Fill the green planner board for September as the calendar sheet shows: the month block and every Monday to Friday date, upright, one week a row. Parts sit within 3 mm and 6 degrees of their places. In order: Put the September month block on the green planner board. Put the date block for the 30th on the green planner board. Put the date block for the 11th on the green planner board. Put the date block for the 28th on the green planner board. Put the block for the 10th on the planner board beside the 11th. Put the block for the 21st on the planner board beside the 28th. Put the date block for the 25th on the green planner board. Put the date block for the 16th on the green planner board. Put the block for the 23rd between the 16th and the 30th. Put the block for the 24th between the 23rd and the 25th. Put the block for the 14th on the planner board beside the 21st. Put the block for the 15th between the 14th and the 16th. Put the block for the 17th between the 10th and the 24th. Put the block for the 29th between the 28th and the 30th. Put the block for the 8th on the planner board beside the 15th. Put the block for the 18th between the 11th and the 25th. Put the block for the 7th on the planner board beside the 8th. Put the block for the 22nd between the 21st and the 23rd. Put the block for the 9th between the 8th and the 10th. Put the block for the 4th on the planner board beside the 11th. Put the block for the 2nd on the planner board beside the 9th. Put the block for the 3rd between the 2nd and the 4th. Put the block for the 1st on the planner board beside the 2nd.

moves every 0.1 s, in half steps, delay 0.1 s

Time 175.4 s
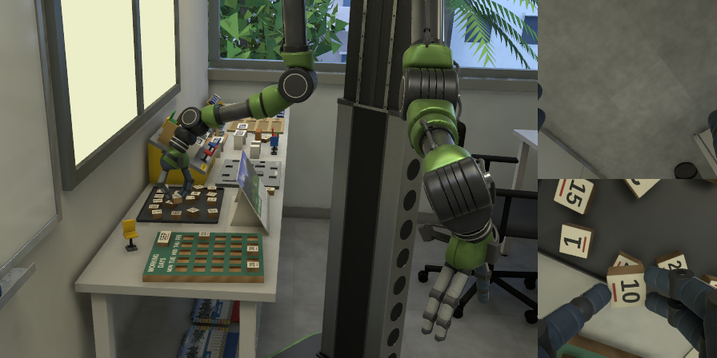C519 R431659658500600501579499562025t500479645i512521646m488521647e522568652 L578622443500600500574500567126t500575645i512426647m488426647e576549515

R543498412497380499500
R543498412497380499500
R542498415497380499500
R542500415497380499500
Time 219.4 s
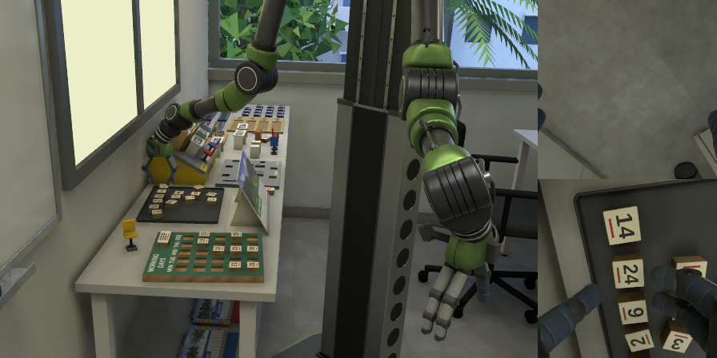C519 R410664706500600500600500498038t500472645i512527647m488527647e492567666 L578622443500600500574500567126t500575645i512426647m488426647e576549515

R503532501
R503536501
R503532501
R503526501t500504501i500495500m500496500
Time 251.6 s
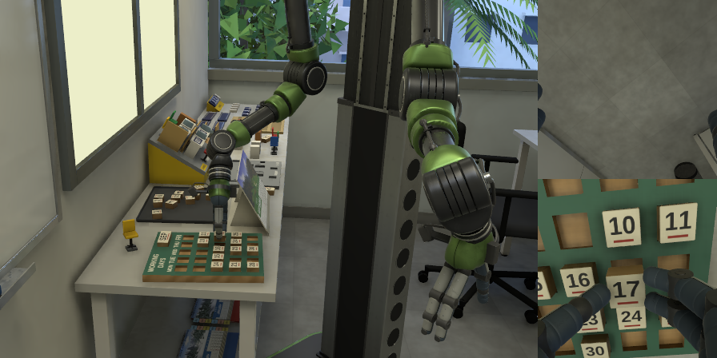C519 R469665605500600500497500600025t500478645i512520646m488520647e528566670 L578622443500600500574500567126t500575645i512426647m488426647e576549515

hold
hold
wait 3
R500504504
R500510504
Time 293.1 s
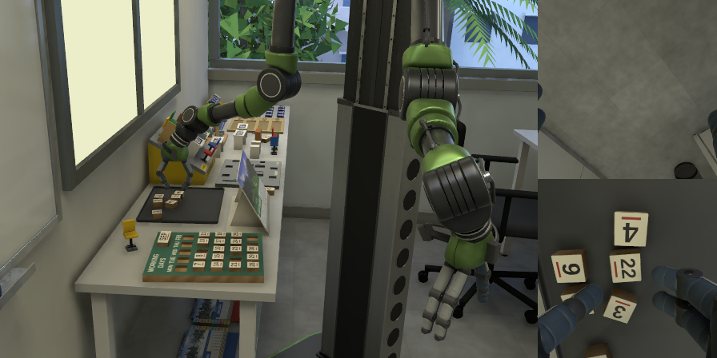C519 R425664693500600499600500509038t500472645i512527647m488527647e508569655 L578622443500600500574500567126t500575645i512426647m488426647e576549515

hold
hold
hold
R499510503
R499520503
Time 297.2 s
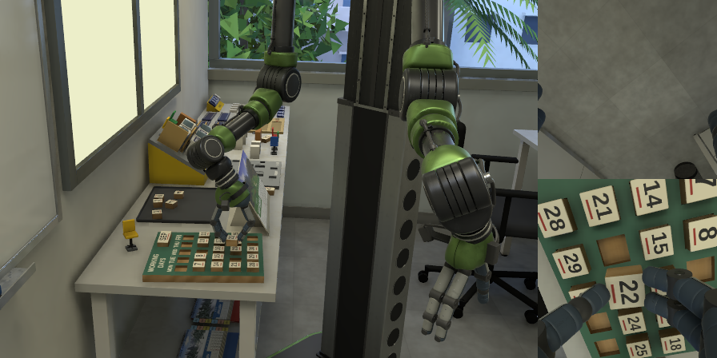C519 R480660586499600501400499506025t500478645i512520646m488520646e507569652 L578622443500600500574500567126t500575645i512426647m488426647e576549515

R506526493
hold
hold
hold
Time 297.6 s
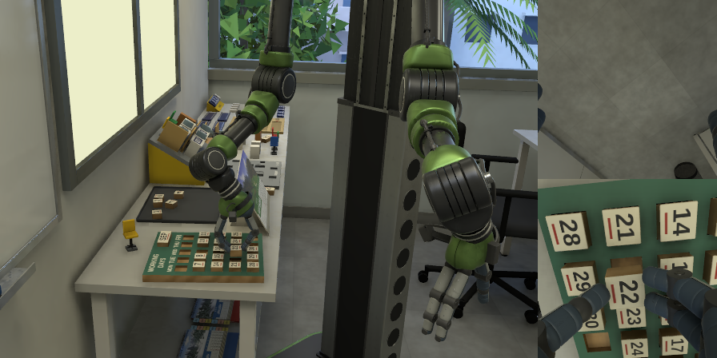C519 R482665583500600501400500497025t500478645i512520646m488520646e504569647 L578622443500600500574500567126t500575645i512426647m488426647e576550516

hold
R498504501498500501500
R498510501498502501500
R496516502
R498520501
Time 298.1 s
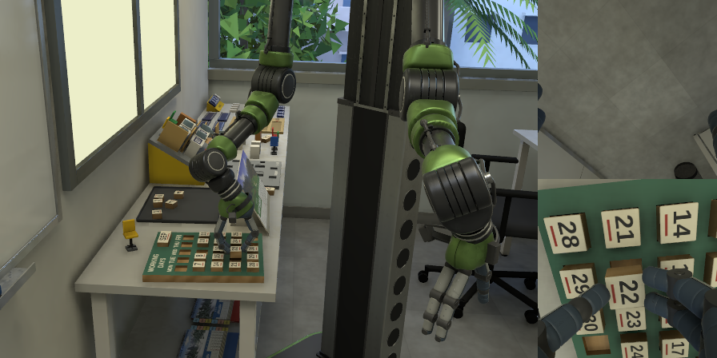C519 R482666583500600500400500497025t500478645i512520646m488520646e504569647 L578622443500600500574500567126t500575645i512426647m488426647e576549516

R499520503
R501516502
R501510502
R501508502
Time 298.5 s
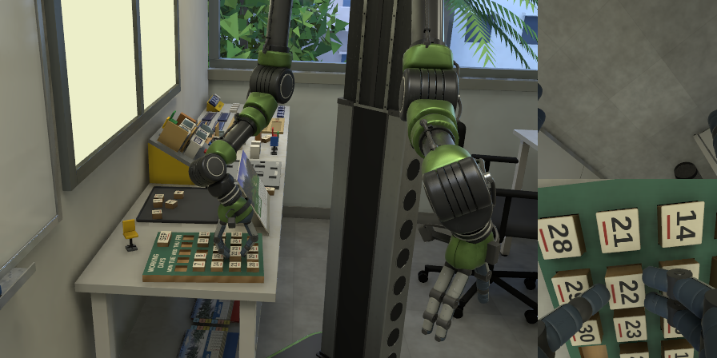C519 R481669583500600500400500498025t500478645i512520646m488520646e503569645 L578622443500600500574500567126t500575645i512426647m488426647e576549516

hold
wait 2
Rt500508498i500493498m500493498
Rt500503499i500498499m500498499
Rt500499500i500501500m500501500
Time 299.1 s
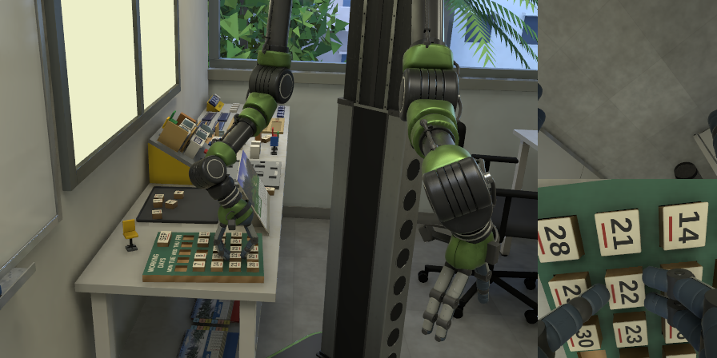C519 R481670583500600500400500498026t500477645i512520646m488520646e503569645 L578622443500600500574500567126t500575645i512426647m488426647e576549516

Rt500498500i500502500m500502500
Rt500498500i500503500m500503500
hold
Rt500498500
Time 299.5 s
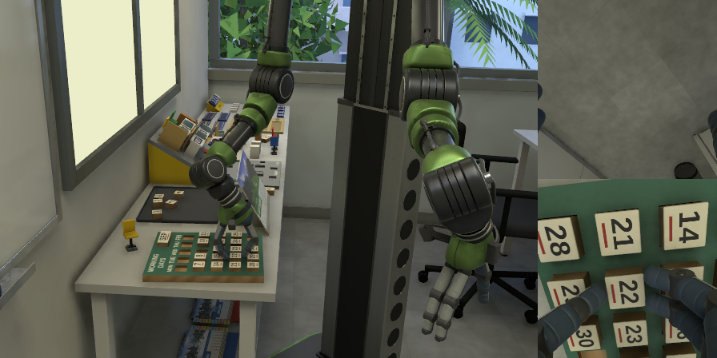C519 R481670583500600500400500498029t500476645i512521646m488522646e503569645 L578622443500600500574500567126t500575645i512426647m488426647e576549516

hold
R499498503
R499486503t500498500i500503500m500503500
R500472504501502502500t500496500i500505500m500505500
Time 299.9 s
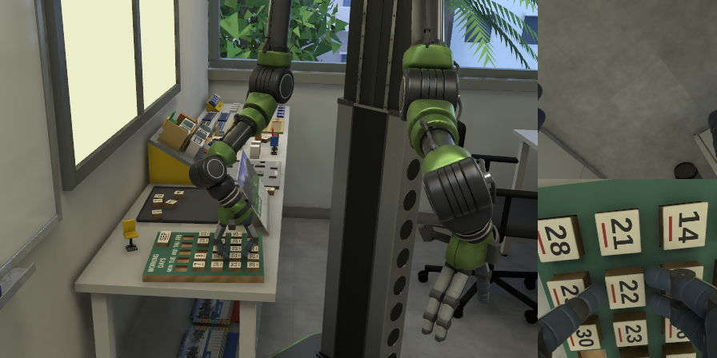C519 R481670583500600500400500498030t500475645i512522646m488522646e503569645 L578622443500600500574500567126t500575645i512426647m488426647e576549516

R496456510500506500500t500498500i500505500
R489448520500514500500i500503500
R475458543500534500500
R458474570500554500500
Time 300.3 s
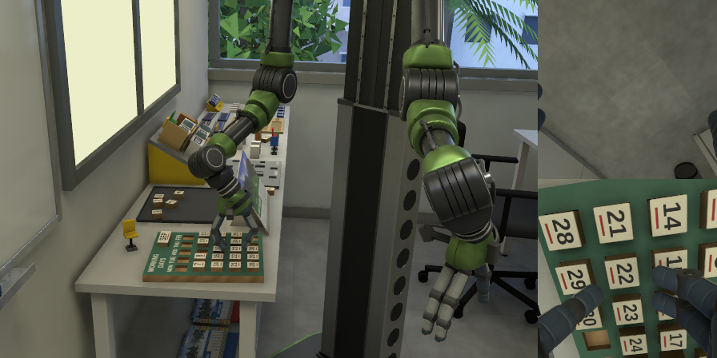C519 R480663584500600500400500503038t500472645i512527646m488527646e505569649 L578622443500600500574500567126t500575645i512426647m488426647e576549516

R440490599500576500500
R426498618498592501500
R420502629498602501500
R420502634500606500500
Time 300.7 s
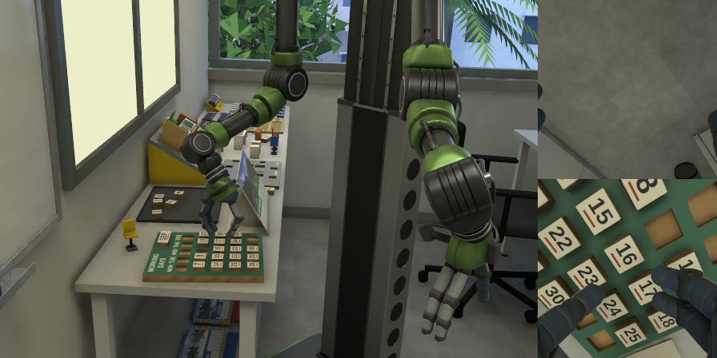C519 R469661601500600499411500546038t500472645i512527646m488527646e513569659 L578622443500600500574500567126t500575645i512426647m488426647e576549516

R418502634501606502500t500500501
R418502634503606501500
R418504634503606501500
R416504635503608501500
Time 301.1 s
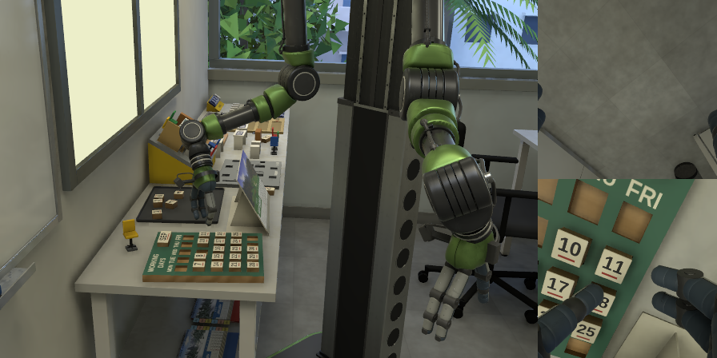C519 R455661623500600499456501590038t500472646i512527646m488527646e522568659 L578622443500600500574500567126t500575645i512426647m488426647e576549515

R416504635503608501500
R417502637503606501500
R417502637501606502500
R417502637503606501500
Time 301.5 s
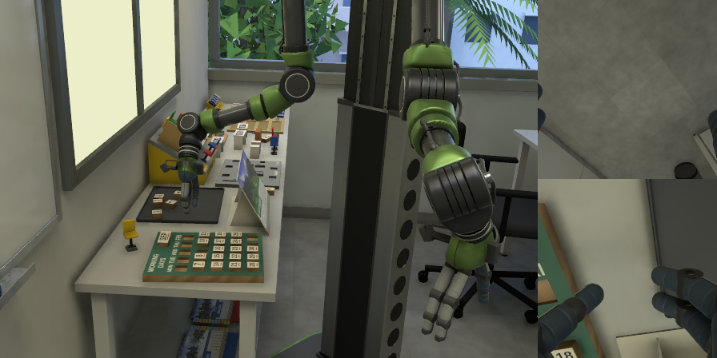C519 R441661645501600499518501598038t500472646i512527646m488527646e522568654 L578622443500600500574500567126t500575645i512426647m488426647e576549515

R416502635503606501500
R414502636503608501500
R416502635503608501500
R416502635503606501500
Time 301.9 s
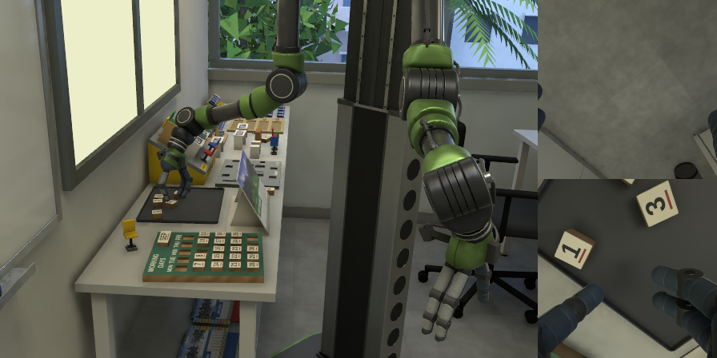C519 R427662668500600499572500569038t500472646i512527646m488527646e514569653 L578622443500600500574500567126t500575645i512426647m488426647e576549515

R421504627503600501500
R426504613501590502500
R443508587501568502500
R462512559503546501500
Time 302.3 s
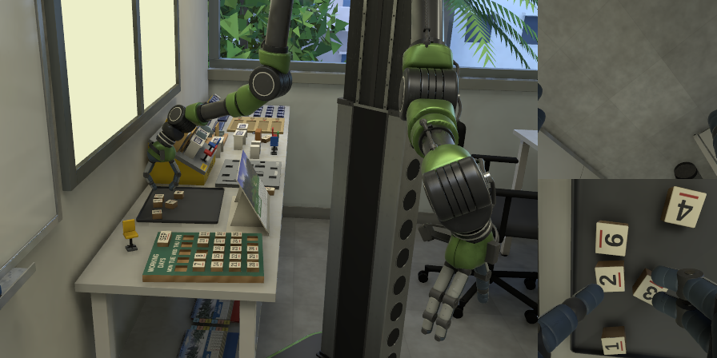C519 R414663689500600499598500518038t500472646i512527646m488527646e502569658 L578622443500600500574500567126t500575645i512426647m488426647e576549515

R480510530503524501500
hold
hold
R499500503
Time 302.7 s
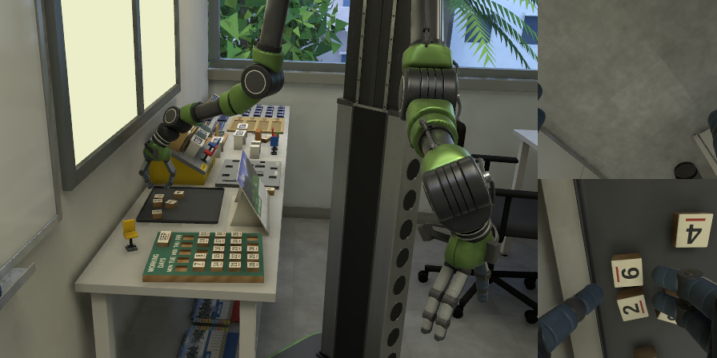C519 R410664694500600500600500504038t500472646i512527646m488527646e497568661 L578622443500600500574500567126t500575645i512426647m488426647e576549515

hold
hold
R501512502
R503522501
R503532501
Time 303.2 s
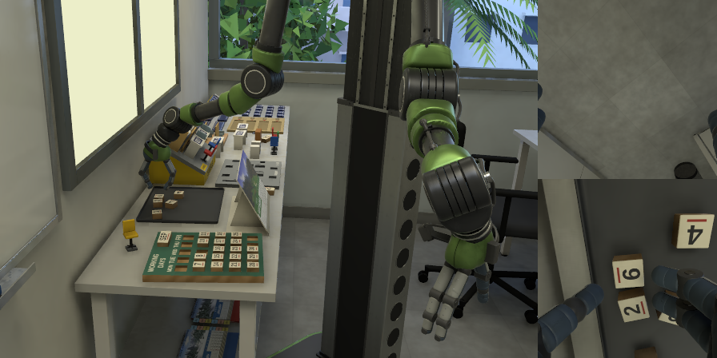C519 R410665694500600500600500504038t500472646i512527646m488527646e496568661 L578622443500600500574500567126t500575645i512426647m488426647e576549515

R503536501
R501534502
R501526502t500505500i500496501m500497501
R501518502m500496501
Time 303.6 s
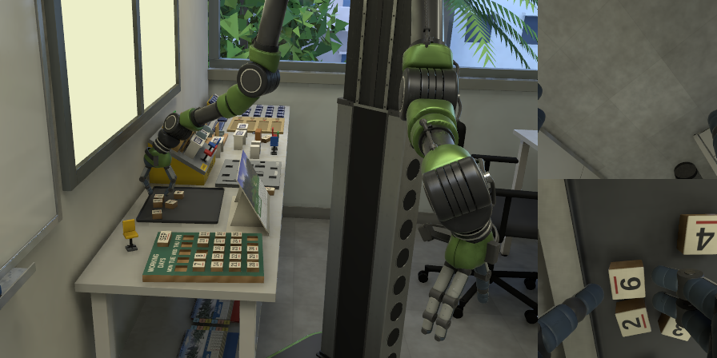C519 R410671694500600500600500504038t500472646i512527646m488527646e493568663 L578622443500600500574500567126t500575645i512426647m488426647e576549515

Rt500506500i500495500m500496500
R501504502t500506500i500494500m500494500
Rt500506500i500494500m500494500
Rt500502500i500498500m500499500
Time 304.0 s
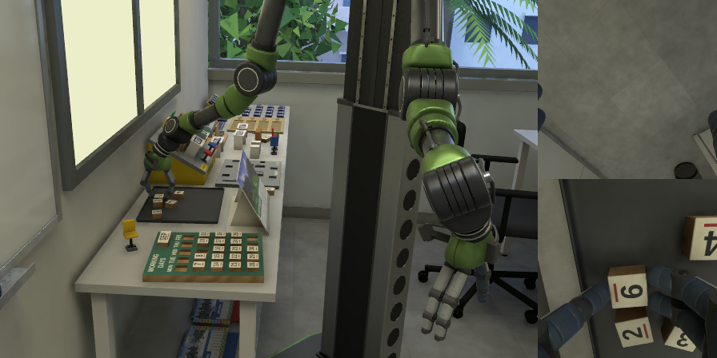C519 R410673694500600500600500504027t500478646i512522647m488523647e491567664 L578622443500600500574500567126t500575645i512426647m488426647e576549515

Rt500505498i500496498m500497498
R501490502t500510496i500493497m500493497
R501474502t500512495i500491497m500491497
R502448499500498500500
R505430496500494500500i500490497
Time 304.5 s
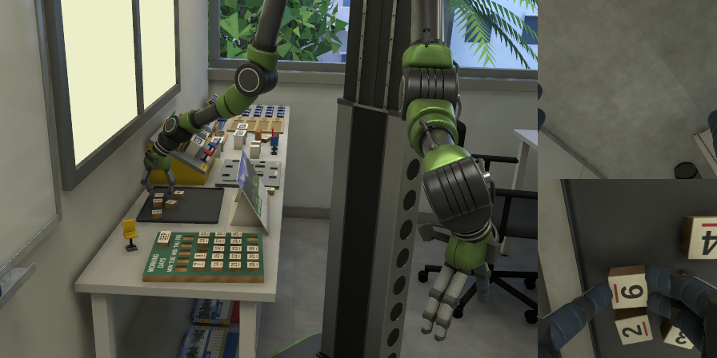C519 R410671694500600500600500504025t500480645i512522647m488522646e492567663 L578622443500600500574500567126t500575645i512426647m488426647e576549515

R512434477500480500500
R523450458499462498500
R536472426499434498500
R547488400500410500500
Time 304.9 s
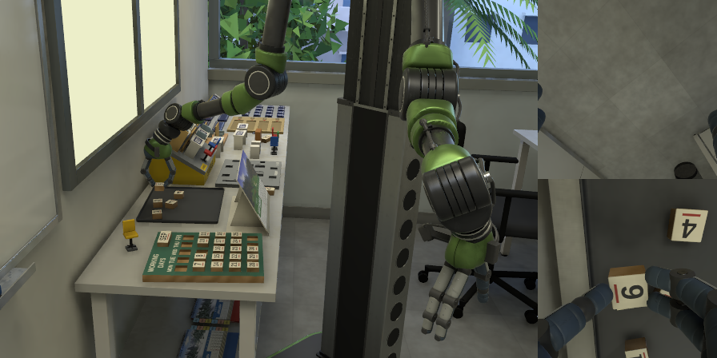C519 R412661691500600500599500514025t500480645i512522647m488522646e500569659 L578622443500600500574500567126t500575645i512426647m488426647e576549515

R556496381498392501500
R561498372498384501500
R563498367497380499500
R565498366497378499500
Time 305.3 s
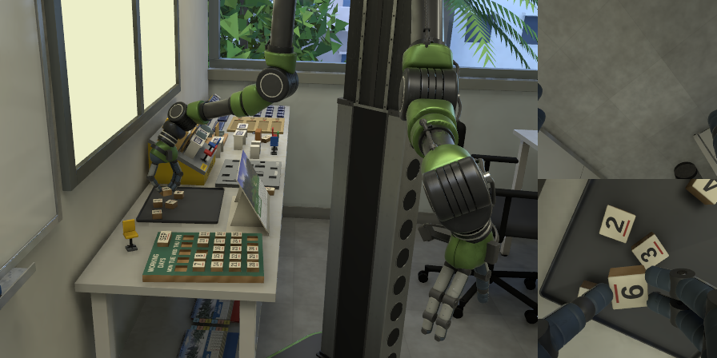C519 R421659672500600501575499566025t500480645i512522647m488522646e508569655 L578622443500600500574500567126t500575645i512426647m488426647e576549515

R565500366497378499500
R565500366497378499500
R565500366497378499500
R563498367497378499500
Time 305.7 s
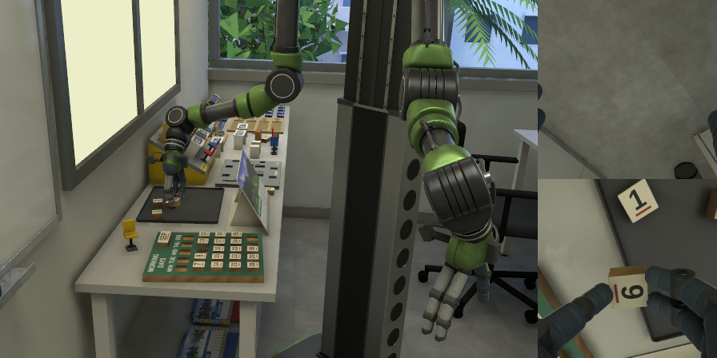C519 R432659649500600501513499599025t500480645i512522647m488522646e513569654 L578622443500600500574500567126t500575645i512426647m488426647e576549515

R563498367497378499500
R563498367497378499500
R565498366498378496500
R565500366498380496500
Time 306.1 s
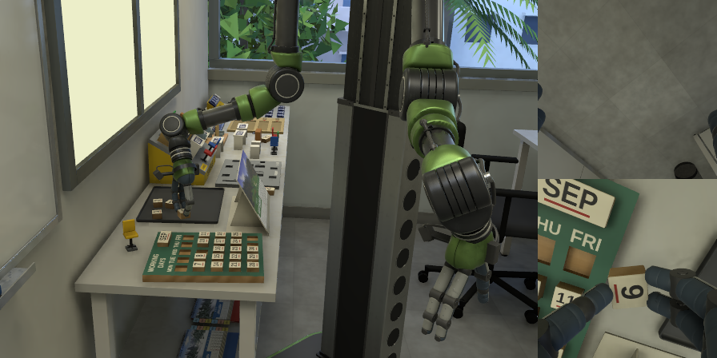C519 R443659626499600501444499583025t500480645i512522647m488522646e511569655 L578622443500600500574500567126t500575645i512426647m488426647e576549515

R562500370499382498500
R559502378499390498500
R550508401499410498500
R537520428499434498500
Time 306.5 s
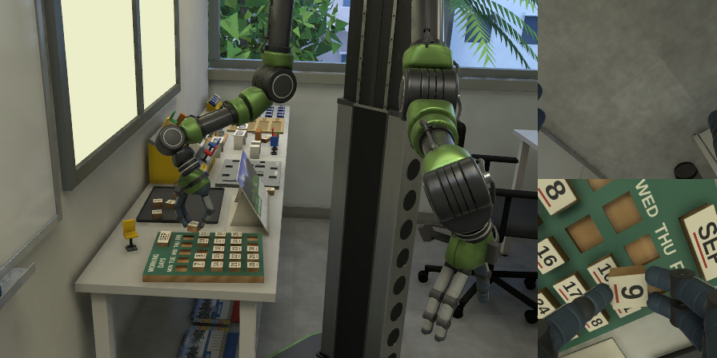C519 R453659604499600501404499528025t500480645i512522647m488522646e504569651 L578622443500600500574500567126t500575645i512426647m488426647e576549515

R522530458497460499500
R509534481497480499500
R502526495
hold
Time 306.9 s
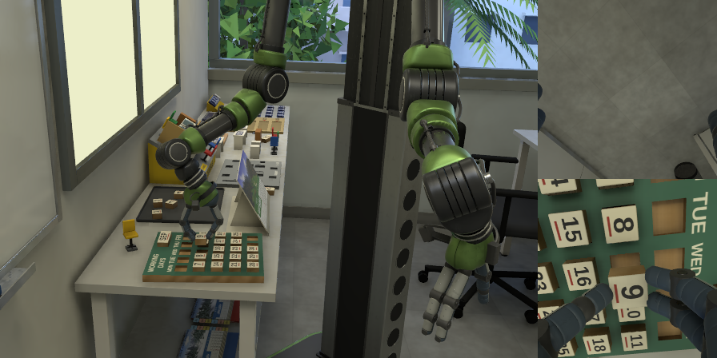C519 R458663594500600500400500498025t500480645i512522647m488522646e498568645 L578622443500600500574500567126t500575645i512426647m488426647e576549516

R501504502
hold
hold
R501504502
R503510501
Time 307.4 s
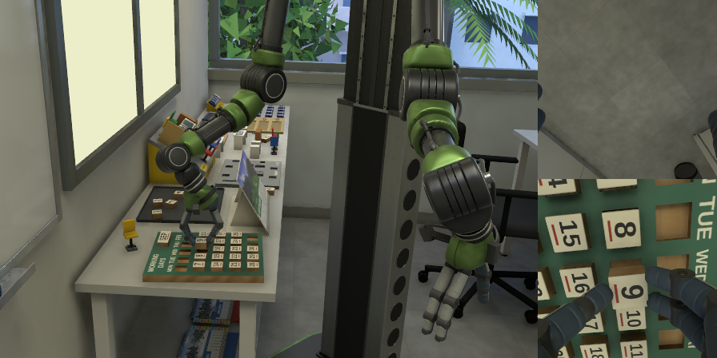C519 R458665593500600500400500497025t500480645i512522647m488522646e497568644 L578622443500600500574500567126t500575645i512426647m488426647e576549516

R503516501
R503518501500502500500
R501518502
R499516503
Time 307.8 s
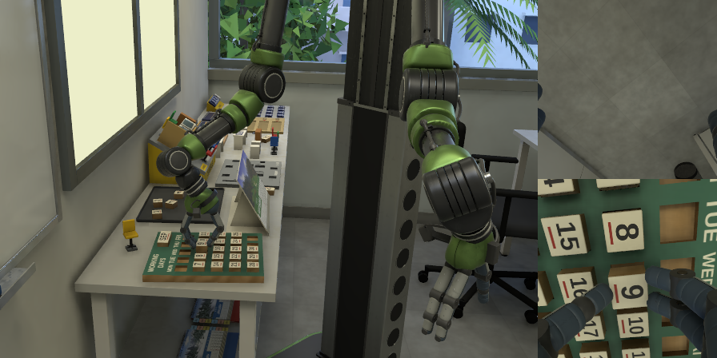C519 R459667593500600500400500497025t500480645i512522647m488522646e496568643 L578622443500600500574500567126t500575645i512426647m488426647e576549516

R502512504
R502510504
hold
hold
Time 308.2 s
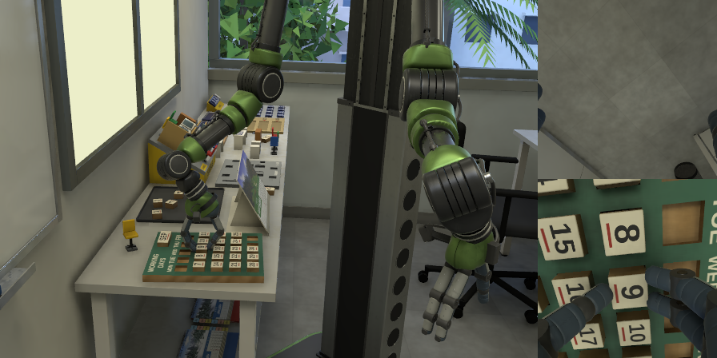C519 R459670593500600500400500498025t500480645i512522647m488522646e495567642 L578622443500600500574500567126t500575645i512426647m488426647e576549516

hold
Rt500507498i500492498m500493498
Rt500502499i500497499m500497499
Rt500499500i500501500m500501500
Rt500498500i500502500m500502500
Rt500497500i500503500m500503500
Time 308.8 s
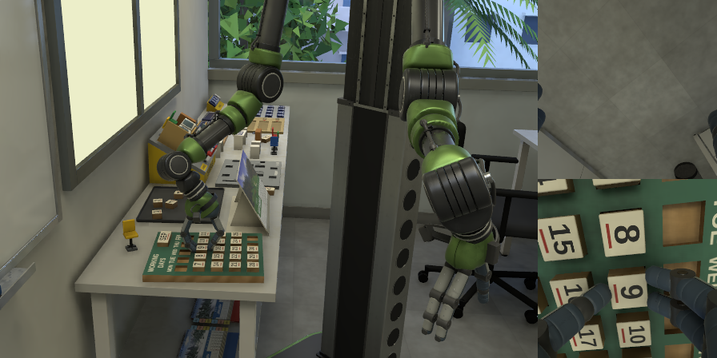C519 R459670593500600500400500498027t500479645i512523647m488523647e495567642 L578622443500600500574500567126t500575645i512426647m488426647e576549516

hold
hold
Rm500499500
R501498502t500497500m500499500
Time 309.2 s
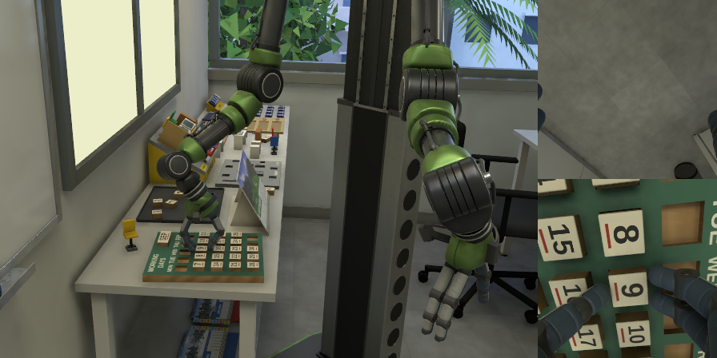C519 R458670593500600500400500498031t500478645i512525647m488526647e495567642 L578622443500600500574500567126t500575645i512426647m488426647e576549516

R501488502
R500474504t500495501i500502500m500502500
R499458509500498500500t500495501
R497448519500494500500
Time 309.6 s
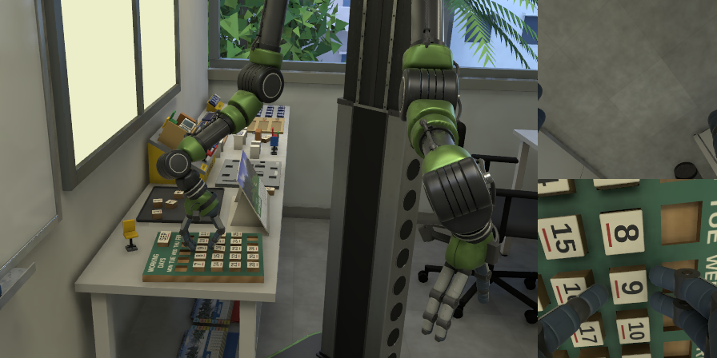C519 R458669593500600500400500498033t500475645i512526647m488525647e495568643 L578622443500600500574500567126t500575645i512426647m488426647e576549516

R487454542500484500500
R479472569500474500500
R469488602499460503500
R465498628498452505500
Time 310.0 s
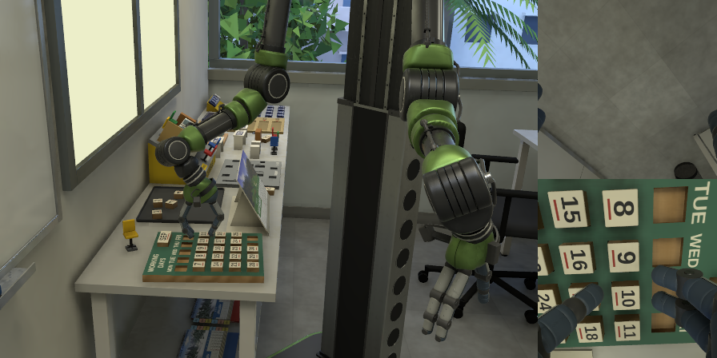C519 R457661599500600500401500490038t500472645i512527647m488527647e500569647 L578622443500600500574500567126t500575645i512426647m488426647e576549516

R460500643499446507500
R461502649500444506500
R459502650503442501500
R457502650506442498500
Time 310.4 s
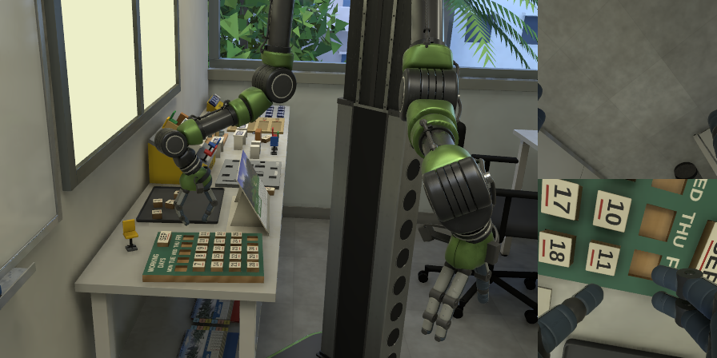C519 R450661621497600497408496461038t500472645i512527647m488527647e505569653 L578622443500600500574500567126t500575645i512426647m488426647e576549515

R456502649507442497500
R457504650507442497500
R457504650506442498500
R457502650504440500500
